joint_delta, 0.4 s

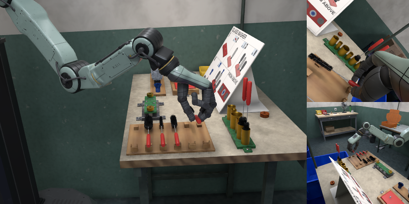R joints 29 39 82 17 -83 -37, 742 -283 956, 8 -15 -99, 99 16 6, 8, tips 19 42 148, 31 69 150, 8 69 149, -14 49 71. Torso joints 613. Base. Camera 713 -1136 1349, -11 92 -38, 99 10 -5

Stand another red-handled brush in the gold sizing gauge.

R457500550415551428492t501509497i499496499m500495498r500502497 B500500500
